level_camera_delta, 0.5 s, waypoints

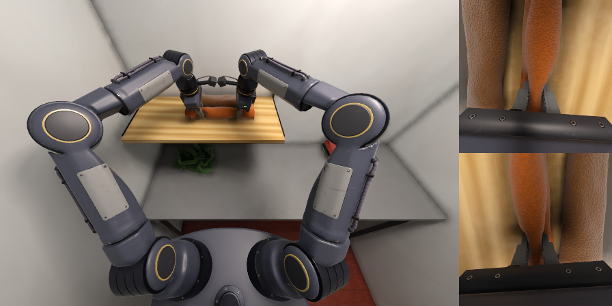R 38 413 543, -14 96 24, 0 -25 97, 20. L -121 413 543, 15 96 25, 0 25 -97, 20. Base. Head 0 52. Camera 1598, 0 79 61, 100 0 0

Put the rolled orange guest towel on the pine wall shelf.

R501503530504501500497 L500502533499500501497 B500501500 E501499
